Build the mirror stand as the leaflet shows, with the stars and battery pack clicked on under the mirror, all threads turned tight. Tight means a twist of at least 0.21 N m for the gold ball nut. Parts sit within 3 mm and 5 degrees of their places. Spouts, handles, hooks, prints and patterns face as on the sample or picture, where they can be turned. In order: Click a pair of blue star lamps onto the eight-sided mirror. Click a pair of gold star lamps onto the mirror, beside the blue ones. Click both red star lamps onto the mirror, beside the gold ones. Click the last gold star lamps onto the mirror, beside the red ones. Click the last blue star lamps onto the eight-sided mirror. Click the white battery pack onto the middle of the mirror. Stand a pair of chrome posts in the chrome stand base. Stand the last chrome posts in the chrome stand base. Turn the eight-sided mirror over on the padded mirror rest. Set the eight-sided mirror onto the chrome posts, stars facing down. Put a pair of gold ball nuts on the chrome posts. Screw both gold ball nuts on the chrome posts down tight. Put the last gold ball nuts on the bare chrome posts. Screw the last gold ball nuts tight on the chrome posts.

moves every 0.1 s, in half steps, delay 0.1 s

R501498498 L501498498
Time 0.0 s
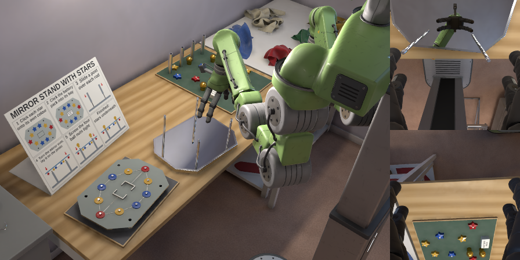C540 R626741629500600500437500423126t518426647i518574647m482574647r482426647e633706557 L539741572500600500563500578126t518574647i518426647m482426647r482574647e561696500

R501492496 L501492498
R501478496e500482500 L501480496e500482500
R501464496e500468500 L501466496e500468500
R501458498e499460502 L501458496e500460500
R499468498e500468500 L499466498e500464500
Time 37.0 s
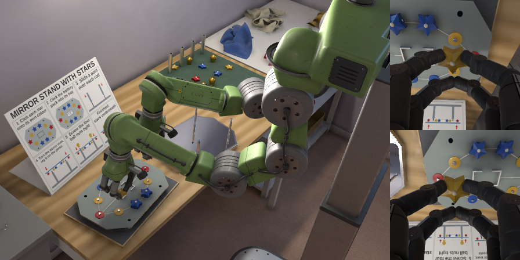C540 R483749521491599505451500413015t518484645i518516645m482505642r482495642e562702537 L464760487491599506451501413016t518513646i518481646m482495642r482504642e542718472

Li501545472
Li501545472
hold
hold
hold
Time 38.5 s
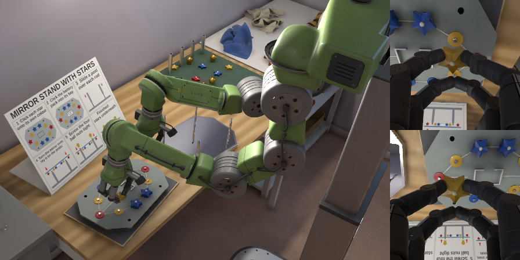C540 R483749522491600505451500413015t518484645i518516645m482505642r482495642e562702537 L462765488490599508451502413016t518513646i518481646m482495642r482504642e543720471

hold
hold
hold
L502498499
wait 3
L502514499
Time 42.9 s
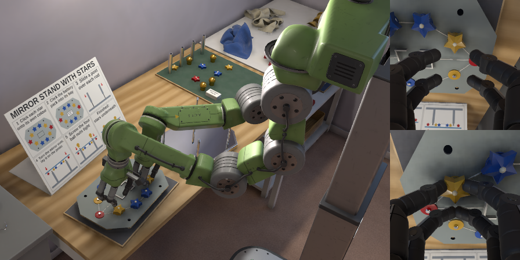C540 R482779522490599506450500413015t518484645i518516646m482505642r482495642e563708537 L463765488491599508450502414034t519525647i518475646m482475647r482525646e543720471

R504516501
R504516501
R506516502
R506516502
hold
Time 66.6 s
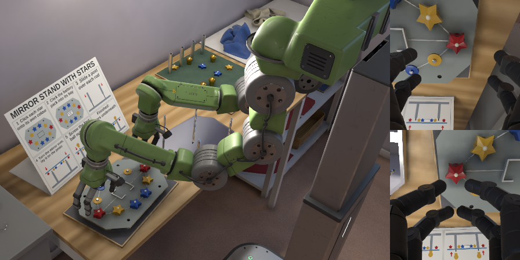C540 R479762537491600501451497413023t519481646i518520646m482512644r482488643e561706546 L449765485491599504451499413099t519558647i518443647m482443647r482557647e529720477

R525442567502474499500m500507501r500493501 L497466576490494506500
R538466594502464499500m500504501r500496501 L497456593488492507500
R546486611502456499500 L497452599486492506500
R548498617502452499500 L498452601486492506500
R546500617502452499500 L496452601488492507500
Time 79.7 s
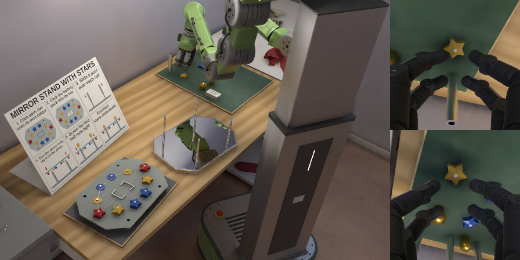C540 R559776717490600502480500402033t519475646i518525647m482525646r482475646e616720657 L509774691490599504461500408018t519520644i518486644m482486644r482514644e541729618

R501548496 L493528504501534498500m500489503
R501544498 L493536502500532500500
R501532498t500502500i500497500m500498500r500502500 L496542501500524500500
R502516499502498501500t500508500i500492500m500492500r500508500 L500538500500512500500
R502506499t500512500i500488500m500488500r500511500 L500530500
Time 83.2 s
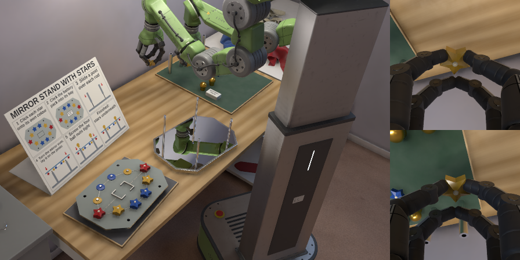C540 R510761679494599509418500443015t519486645i518517646m482505642r482495642e586710647 L474750656495599509415500447016t518516646i518484646m482496642r482506642e531717604

R487492488499508502500 Li499541473
Re498478501 Li499541473
R504498499e499480502 Lt501470484i499541474
Re498478501 Li499541474
Li499541474
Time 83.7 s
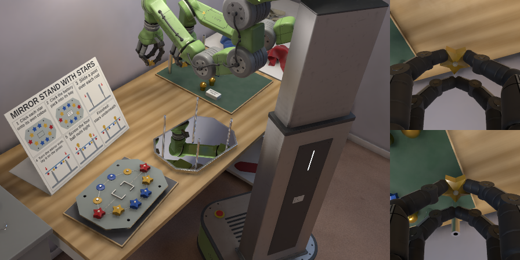C540 R507760676495599509415500448015t519486645i518517646m482505642r482495642e583708646 L474749656495599508415500447016t519516646i518484646m482496642r482506642e531717604

Li499541473
Li499541473
Li499541473 B496504504
Li499541474 B489511512
Li499541474 B481518522
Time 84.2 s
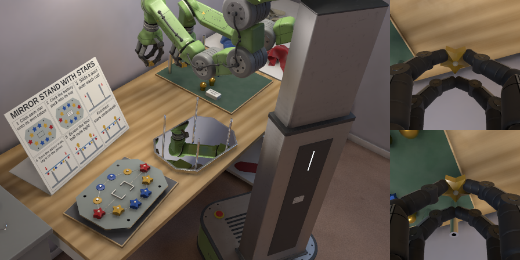C540 R506761675494600508415499447015t519486645i518517646m482505642r482495642e582708645 L473749654494600508416500446016t519516646i518485646m482496642r482506642e531717603

Li499541473 B474525530
Li499541473 B466532537
Li499541473 B460537543
Li499541474 B456540549
Li499541474 B453543552
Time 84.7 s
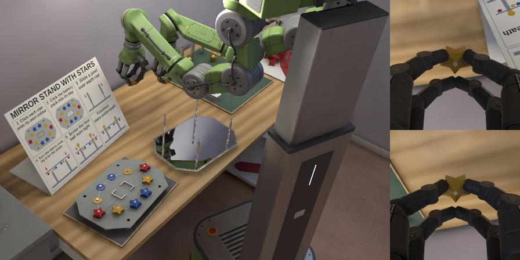C540 R488760638493599508423500436015t519486645i518517646m482505642r482495642e569708622 L458749613494600508423500436016t519516646i518485646m482496642r482506642e523717574

Li499541473 B451545554
R504498501500500500500 Li499541473 B450545555
Li499541473 B450544555
Li499541473 B452543553
Li499541473 B456540549
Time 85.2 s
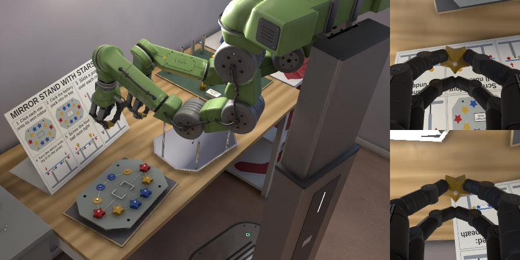C540 R469760573492599506439500421015t519486645i518517646m482505642r482495642e551707571 L445749542492599506439500420016t519516646i518485646m482496642r482506642e517717514

Li499541473 B461536543
Li499541473 B467531537
B473525530
B481518522
Ri500458473m500472481 B489511513
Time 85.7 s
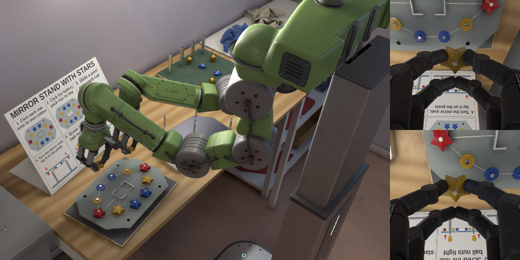C540 R465760535491599505449500414015t519486645i518517646m482505642r482495642e546707546 L445749502491599505450500414016t519516646i518485646m482496642r482506642e520717486

R503498505
hold
hold
hold
hold
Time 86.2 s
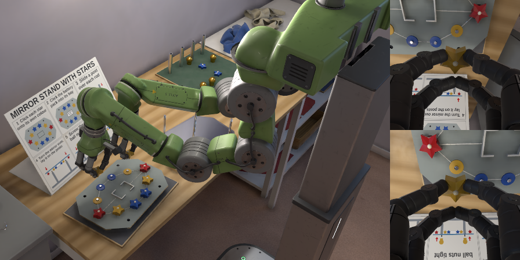C540 R464761533491600505450500413015t519485645i518517646m482505641r482495642e546707541 L445749499491600505451500413016t519516646i518485646m482496642r482506642e520717480

hold
hold
hold
hold
hold
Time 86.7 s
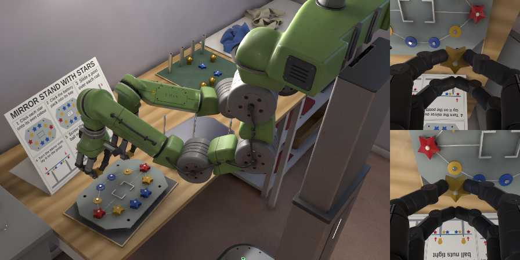C540 R464760531491599505450500413015t519485645i518517646m482505641r482495642e546707541 L445749498491599505451500413016t519516646i518485646m482496642r482506642e520717480

L502512501
L502528499
L502552501
L501568502501498502500
L501558502
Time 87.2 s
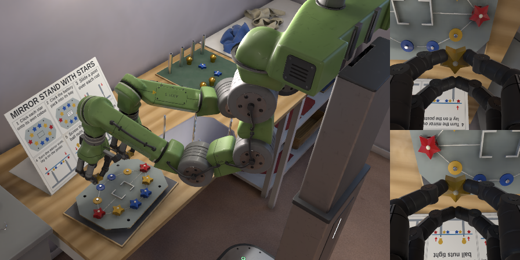C540 R465760532491599505450500413015t519485645i518517646m482505641r482495642e546707541 L445758498491600505451500413016t519516646i518485646m482496642r482506642e521721480

L501538502
L502518501499500502500
hold
hold
hold
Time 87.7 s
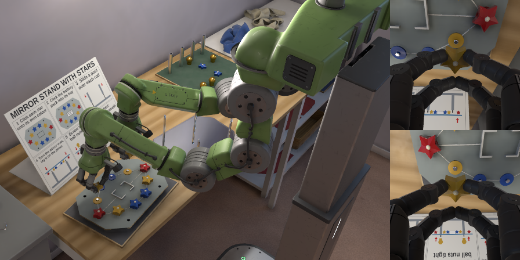C540 R464760532491599505450500413015t519485645i518517646m482505641r482495642e546707541 L445766498490599505452500413016t519516646i518485646m482496642r482506642e523725479

L502514501499502502500
L502532499
L502544499499502502500
L502546499
L504538499
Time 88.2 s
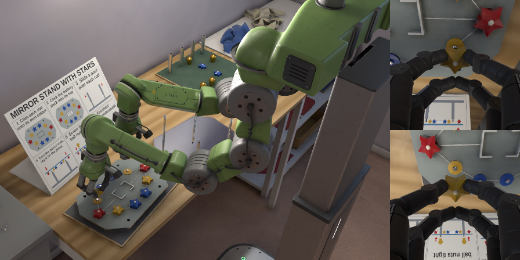C540 R464760532491599505450500413015t519485645i518517646m482505641r482495642e546707541 L445773498490599505450499413016t519516646i518485646m482496642r482506642e525727479

L502524499
L502516501
L502512501
L504512501
L504514499
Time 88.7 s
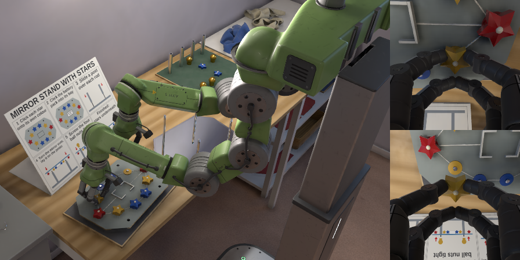C540 R465760532491599505450500413015t519485645i518517646m482505641r482495642e546707541 L445779498489599505450499413016t519516646i518484646m482496642r482506642e526729479

L502516499
L502516499
L502518499
hold
L504516499t499470483i500541475
hold
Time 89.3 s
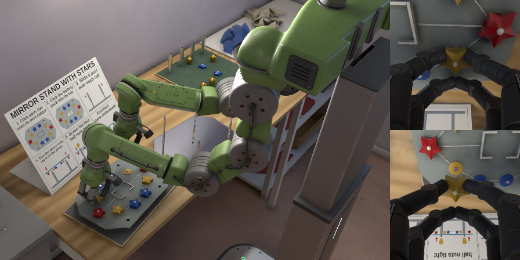C540 R465760532491599505450500413015t519485645i518517646m482505641r482495642e546707541 L445779498489599505450499413016t519516646i518485645m482496642r482506642e526729479

L504514499t500476488i500532483m500523486r500477486
L504506499t500492497i500512496m500508496r500492496
L504494499t500501500i500500501m500499500r500501500
L504482499t500502500i500499500m500499500r500501500
Rt499528485i501457472 L504470499t500502500i500499500m500499500r500501500
R504506499501500504500 L504450499t500502500i500499499m500498500r500501500
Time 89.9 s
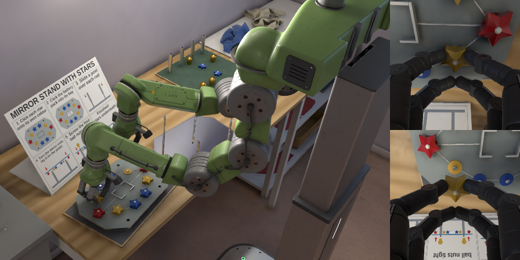C540 R464761532491600505450500413015t519485645i518517646m482505641r482495642e546707541 L445777498490599505450499413020t519518646i518482646m482494642r482508643e526729479

R506514500502500509500 L504438501t500505500i500495500m500491501r500508501
R506520500503500511500 L504446501t500506501i500493501m500485503r500512503
R502520501503500511500 L501464502m500485503r500513503
R502514501 L499482502m500489503r500510503
Lt500501500
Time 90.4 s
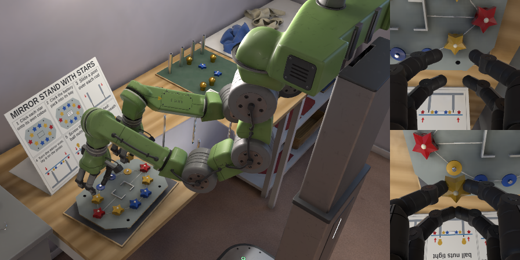C540 R464765532484598507450498413015t518485645i518517646m482505641r482495642e550712541 L445765498489599505450499413032t519524647i518476646m482480645r482520645e524726479

L502498501i500499500m500497501r500504501
Lm500498500
hold
Lm500499500
hold
L504498501
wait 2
L502496499
